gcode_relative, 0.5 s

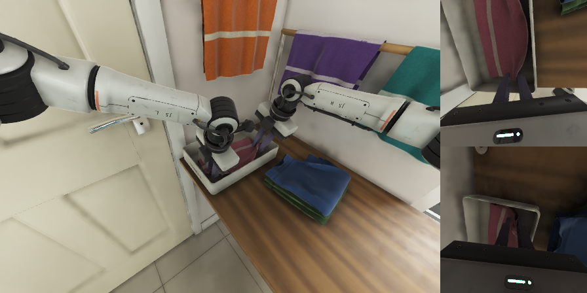R 624 -145 43, 19 20 -96, -79 -55 -27, 19. L 504 25 43, 26 11 -96, -78 -56 -28, 19. Base. Head 0 42. Camera 154 0 467, 74 0 -67, 0 -100 0

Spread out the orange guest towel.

T1 G91 G1 X-10.3 Y-7.4 Z17.4 A-2.0 B3.2 C-0.1 S22.3
T2 G91 G1 X-10.7 Y-7.1 Z17.3 A-2.6 B3.4 C0.0 S22.4
